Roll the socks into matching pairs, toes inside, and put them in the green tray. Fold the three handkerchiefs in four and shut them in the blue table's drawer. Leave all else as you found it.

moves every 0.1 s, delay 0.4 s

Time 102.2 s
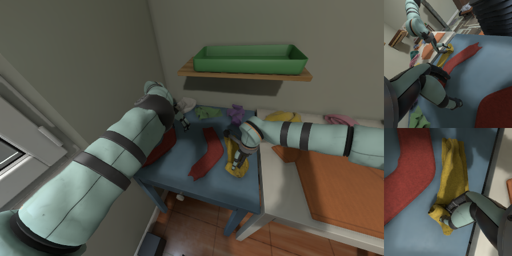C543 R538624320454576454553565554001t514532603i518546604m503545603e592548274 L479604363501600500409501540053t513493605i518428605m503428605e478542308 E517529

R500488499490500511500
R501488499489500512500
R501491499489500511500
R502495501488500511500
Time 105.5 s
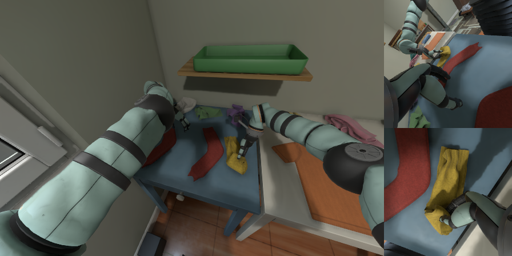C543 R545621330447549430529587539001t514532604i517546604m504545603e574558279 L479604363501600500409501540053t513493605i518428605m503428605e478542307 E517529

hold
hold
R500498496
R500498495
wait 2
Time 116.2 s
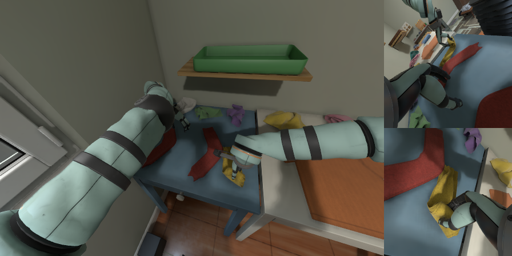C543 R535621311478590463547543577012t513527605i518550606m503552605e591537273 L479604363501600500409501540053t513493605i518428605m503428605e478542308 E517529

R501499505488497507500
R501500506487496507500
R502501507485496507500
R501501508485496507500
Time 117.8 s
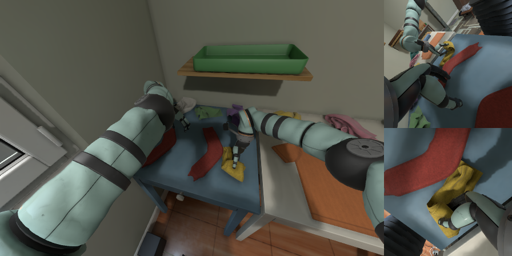C543 R536620319466543416516591539012t513527605i518550606m503551605e573555280 L479604363501600500409501540053t513493605i518428605m503428605e478541307 E517529

R501498500512500495500
R501498500515500494500t499498500i499504500m500502500
R501498500517500494500t499499499i499501499
R501498500516500494500t500498500i500502500m500502500
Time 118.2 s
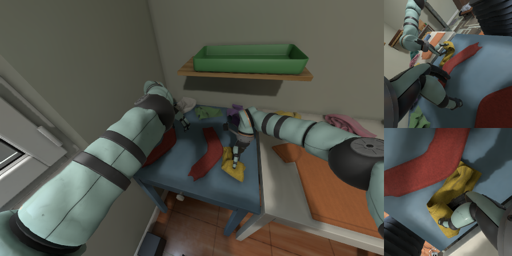C543 R537620319467546418517589542012t513526605i518550606m503551605e575554279 L479604363501600500409501540053t513493605i518428605m503428605e478541307 E517529

R501498500515500494500t500499500i500500499m500501500
R501498500515500494500t500498500i500502500m500502500
R500497500516500493500e508494496
R500497500516500493500t500498500i500502501m500502500
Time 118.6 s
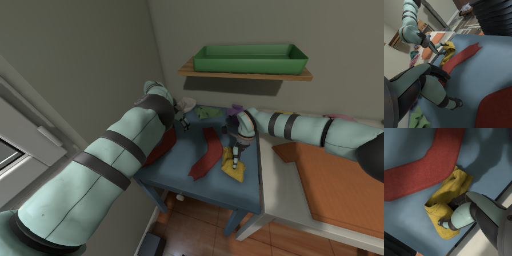C543 R537621320472565430524576561017t513525605i517554606m503554606e583548277 L479604363501600500409501540053t513493605i518428605m503428605e478541307 E517529

R500498500516500494500i500502500
R500498499515500495500t500498500i500502500m500502500
R500498499512500495500t500499500
R500498499508500496500t500497500i500503500m500503500
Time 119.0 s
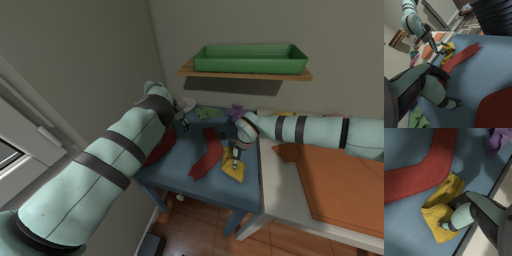C543 R538621321480584450532554578021t512523605i517556605m503556606e589543275 L479604363501600500409501540053t513493605i518428605m503428605e478542307 E517529

R501498499t500499500i500501500m500501500
R501495499499500500500t500495500i500504500m500504500
R500492499496500502500t500499500i500501500m500501500
R500490499495500502500t500494500i500506500m500506500
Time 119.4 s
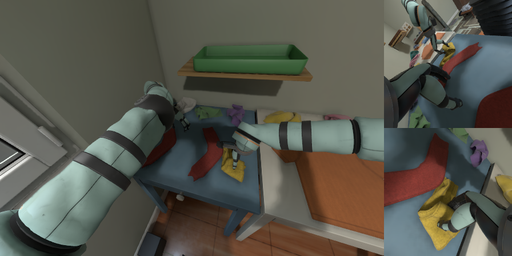C543 R538621322487594469535534587025t512521605i517558605m503558606e590540274 L479604363501600500409501540053t513493605i518428605m503428605e478542308 E517529

R499490498495500502500t500499500i500501500m500501500
R499491497499500501500t501494500i500506500m500506500
R499493496503500499500t501499500i500501500m500501500
R498494494506500497500t500494500i500506500m500506500
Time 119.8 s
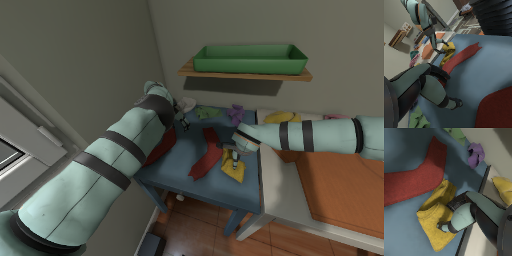C543 R538620322487594467535535587031t512518605i518561605m503561606e590539274 L479604363501600500409501540053t513493605i518428605m503428605e478542307 E517529

R497494492510500496500t500499500i500501500m500501500
R497494492512500495500t500494500i500506500m500506500
R498495492512500495500t500499500i500501500m500501500
R498496493510500496500t500493500i500506500m500506500
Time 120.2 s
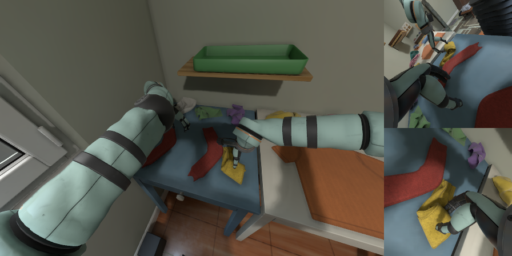C543 R538616321487593467535536587039t513514605i518565606m503565606e590536273 L479604363501600500409501540053t513493605i518428605m503428605e478542307 E517529

R498497495508500497500t500492500i500506500m500507500
Rt500493500i500506500
hold
hold
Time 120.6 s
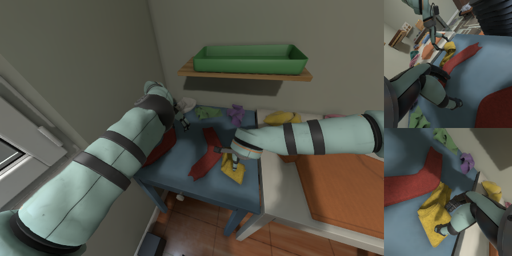C543 R537615319493598482537520591047t513510605i518569606m503569606e590533273 L479604363501600500409501540053t513493605i518428605m503428605e478542308 E517529

hold
R498500498502503499500t500498500i500502500m500502500
R497501497505506497500t500496500i500504500m500504500
R495503496508508496500t500496500i500504500
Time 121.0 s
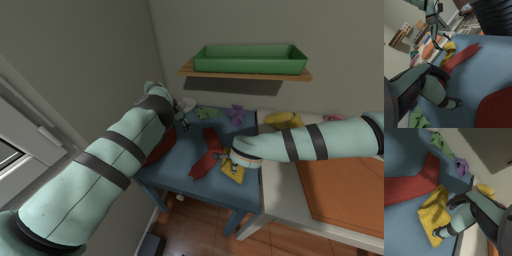C543 R536614318495599489537512592061t512503605i518576606m503576606e589532273 L479604363501600500409501540053t513493605i518428605m503428605e478542308 E517529

R494504495511509495500t500496500i500504500m500503500
R495505495512507494500
R496506495511505494500e473498508
R497507496512503493500e467496508
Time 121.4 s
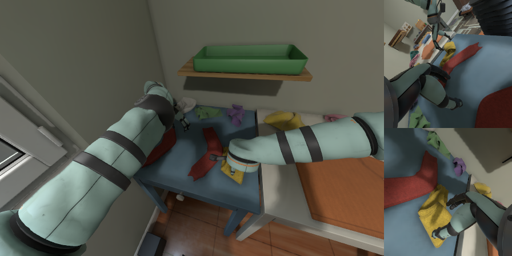C543 R535615318498600496544505589067t512500605i518579606m503579606e585532275 L479604363500600500409500540053t513493605i518428605m503428605e478542308 E517529

R498508497513501491500e463495507
R499508497513500492500e462499506
R499507497511500493500e463499503
R500505497507500495500e474502502
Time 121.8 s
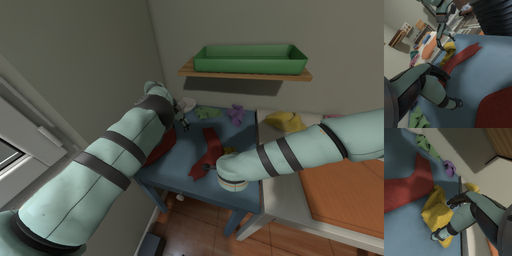C543 R534619317508599514551484584071t512497605i518581606m503581606e573530278 L479604363500600500409500540053t513493605i518428605m503428605e478542308 E517529

R500502498t500502500i500499500m500499500e488503501
R501502499t500504500i500498500e497504501
R501500501t501513501i500492501m500496499e500501500
R501500500t501523500i500486501m500492499
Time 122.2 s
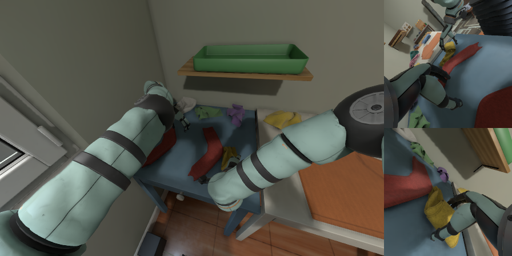C543 R534622317517594529549466580071t512497605i518581606m503581606e558529280 L479604363501600500409501540053t513493605i518428605m503428605e478542307 E517529

R501500499499500501500t501525498i500484500m500490499
R501500500t501526495i499482498m500489499
R501499501499500501500t502526491i499479495m501483498
R501499500498500501500t501516494i500483495m501484498
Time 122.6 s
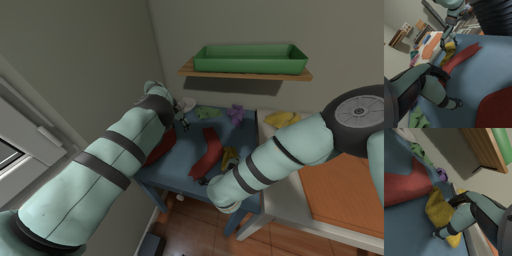C543 R534623317518594530549465580055t513508606i518574606m503577605e557530280 L479604363501600500409501540053t513493605i518428605m503428605e478542308 E517529

R501499500498500501500t500506498i500491498m500489499
R501499500498500501500t500497501i500497499m500497500
R501498501497500502500t499490503i500502501m500502501
R502498501496500503500t499484503i500508501m500506501
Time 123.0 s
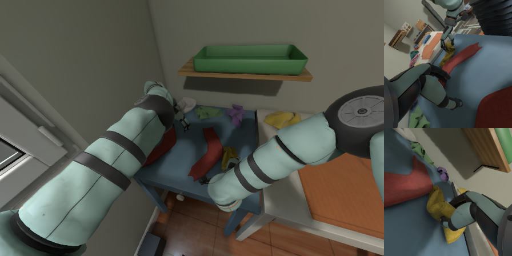C543 R534624318516595527549468581011t514534600i517555604m504560604e558530280 L479604363501600500409501540053t513493605i518428605m503428605e478542308 E517529

R502499501496499503500t499487503i501506502m500504502
R502499501495500503500t499490502m500502501
R501498501493500504500t500500501i500498500m500498500
R501498501493500505500t500507499i500496499m500499500
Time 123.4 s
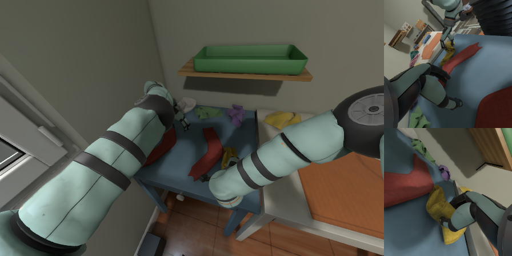C543 R535624318514596523550473582021t513525603i517557605m504559604e562529280 L479604363501600500409501540053t513493605i518428605m503428605e478542308 E517529

R502498501493500505500t501517497i499491498m500496499
R502498502492500505500t502525492i499486496m500493498
R502498502491500506500t503530487i499481493m500490496
R502498502491500506500i500484494m500491497
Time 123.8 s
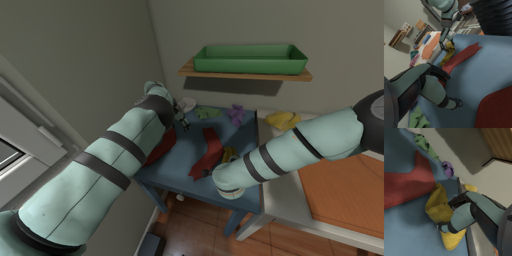C543 R535624319509598515551483584031t513517605i518560606m504560605e566529279 L479604363501600500409501540053t513493605i518428605m503428605e478542308 E517529

R502498502491499506500t503521490i500484494
R501498501494499504500m500493498
Rt503522489i499483494m500492498
Rt503522489
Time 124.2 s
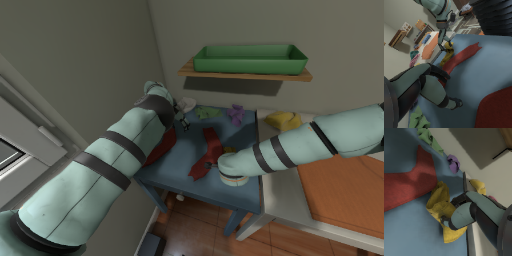C543 R535624319500600500552500586009t513533602i517553604m504555603e575530278 L479604363501600500409501540053t513493605i518428605m503428605e478542308 E517529

Rt502520491i499485495
Rt502518492i500486495m500494498
Rt502516494i500488496m500495499
Rt501512496i500490497m501496499
Rt501510497i500491498
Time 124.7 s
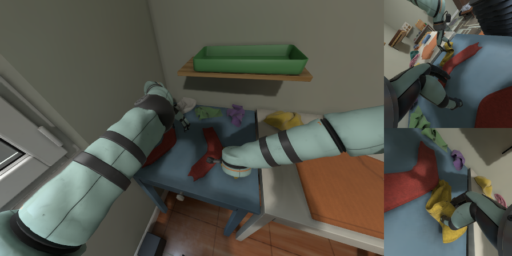C543 R536623320497600495551506586009t513532603i517552605m503554604e577530277 L479604363501600500409501540053t513493605i518428605m503428605e478542308 E517529

R499498498499500500500t501509497i500493498m501497499
R498498496498499501500t500503499i500496499m500498500
R496497494497498502500t499494501i500503500m500502501
R494497492496498503500t499492501i500504500
R491497491495497503500t499492501m500503501
R489497490495496502500t500494500i500503500
R488497489495495502500t500496500i500501500m499501500
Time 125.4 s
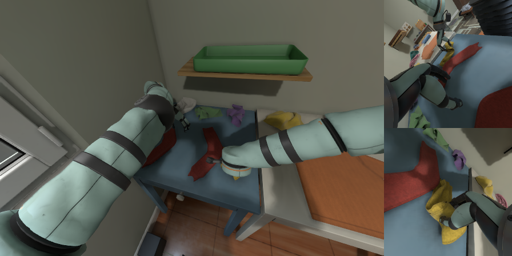C543 R535623319496600493550508586011t513530604i517552605m504554605e577530277 L479604363501600500409501540053t513493605i518428605m503428605e478542308 E517529

R489497488494495503500t500499500
R489497487493495504500t500502500i500499500
R489498487492496504500
R491498490491496504500
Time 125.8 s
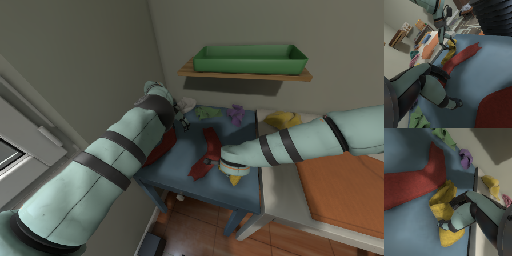C543 R530622314492598484544517588024t513521605i518557605m504557606e578529277 L479604363501600500409501540053t513493605i518428605m503428605e478542308 E517529

R494498495491496504500m501500500
R498497500490497504500
R500496503488497504500
R501496505487497505500
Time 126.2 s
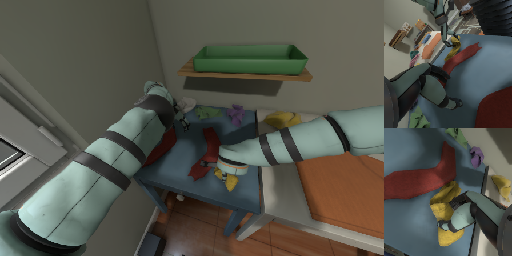C543 R525622309489596474538528588022t513522605i518556605m503557605e578530277 L479604363501600500409501540053t513493605i518428605m503428605e478542308 E517529

R502497506487498505500
R502497506486498505500
R502497506486498505500
R502498508486498505500
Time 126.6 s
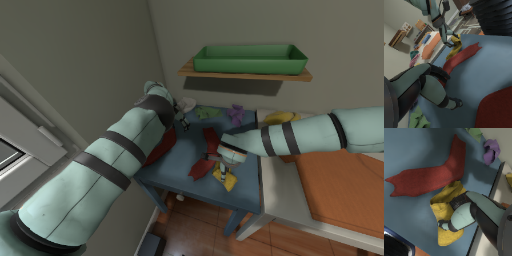C543 R524621310484588455530548583022t513522605i517556605m504557605e580533277 L479604363501600500409501540053t513493605i518428605m503428605e478542308 E517529

R503500510485498505500
R503500512485498505500
R503500513485498505500
R502500511486498504500
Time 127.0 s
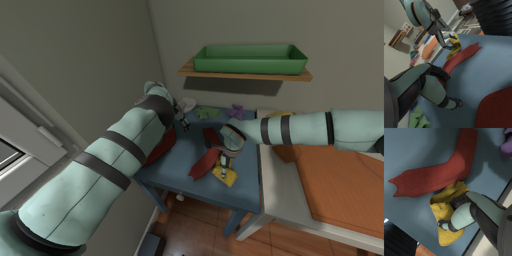C543 R525620313480575437524567571022t513522605i517556605m504557605e579539278 L479604363501600500409500540053t513493605i518428605m503428605e478542307 E517529

R502499508490499503500
R501499503495499502500
hold
R501498498500500500500
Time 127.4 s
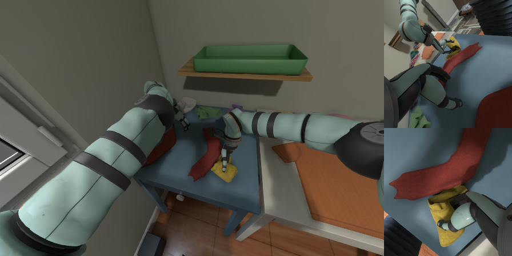C543 R526620318477556420516583553022t513522605i518556605m504557605e570548281 L479604363501600500409500540053t513493605i518428605m503428605e478542307 E517529

hold
hold
hold
R500499499504500499500
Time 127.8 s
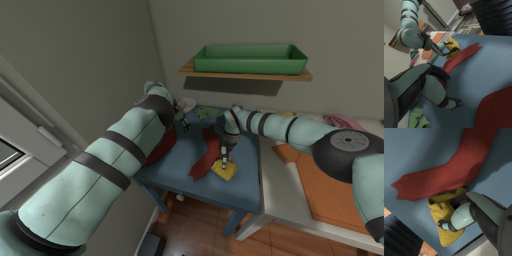C543 R526620319477551418514586549022t513522605i518556605m504557605e566550281 L479604363501600500409501540053t513493605i518428605m503428605e478542307 E517529

R501498501508500498500t500499500i500501500m500501500
R502498502513500496500
R502498502516500495500t500498500i500502500m500502500
R502498502517500495500
R502498502517500495500t500498500i500502500
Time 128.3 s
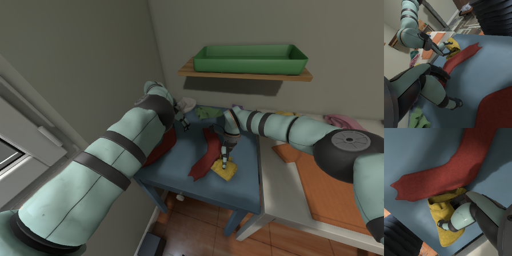C543 R526620320477555420515584553022t513522605i518556605m504557605e568548281 L479604363501600500409501540053t513493605i518428605m503428605e478542307 E517529

R501498501517500496500
R501497501517500496500t500498500m500501500
R501497501516500495500t500499500i500501500
R500498500514500496500t500498500i500502500m500502500
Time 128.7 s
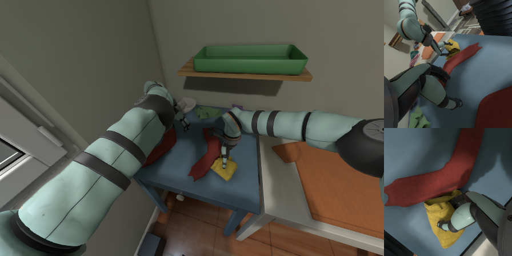C543 R527620322482574435521567571026t513520605i518558605m504559605e575541280 L479604363501600500409501540053t513493605i518428605m503428605e478542307 E517529

R500498499510500497500
R500497499506500498500t500498500i500502500m500502500
R500495499501501500500t500497500i500503500m500503500
R500491499496502501500i500502500
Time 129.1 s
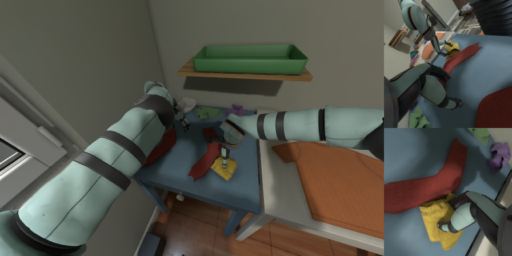C543 R528621323487587453524549584028t512519605i518559605m504559605e577536278 L479604363501600500409501540053t513493605i518428605m503428605e478542308 E517529

R501489499495503502500t500495500i500505500m500505500
R500489498496504502500t501498500i500502500m500502500
R500490496500504500500t501494500i500506500m500506500
R499492495504504498500t500498500i500501500m500501500
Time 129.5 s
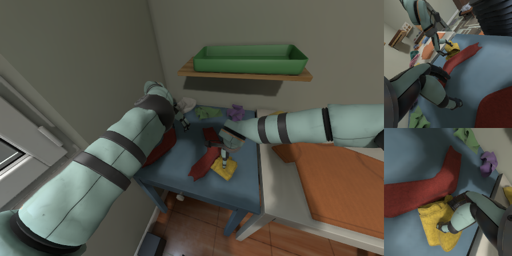C543 R528619324489591461526541587034t512516605i518563605m504562605e577533278 L479604363501600500409501540053t513493605i518428605m503428605e478542308 E517529

R499493493509504496500t500493500i500506500m500506500
R498494491513503495500t500498500i500501500m500501500
R498495490514503495500t500493500i500507500m500507500
R498495491513503494500t500498500i500502500m500502500
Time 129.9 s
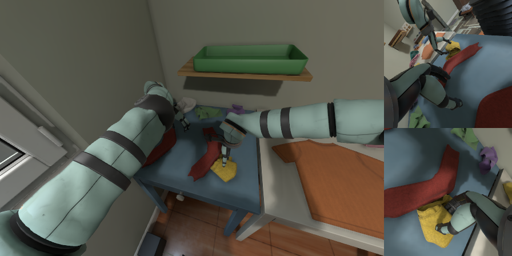C543 R527615323485590460531543585043t513512605i518567605m504567606e578531277 L479604363501600500409501540053t513493605i518428605m503428605e478542307 E517529

R498496493510502495500t500493500i500507500m500507500
R498497494507501497500i500505500m500505500
R499498496504501498500
hold
